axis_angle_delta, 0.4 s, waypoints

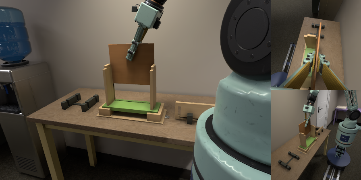R 446 -491 309, 48 -1 -88, 0 -100 1, 4. Camera 168 299 431, 30 -89 -34, -95 -30 -5

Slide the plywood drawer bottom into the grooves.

position: -0.1 0.0 -6.5; rotation: -0.77 0.63 -0.08 0.3; gripper: 0.0
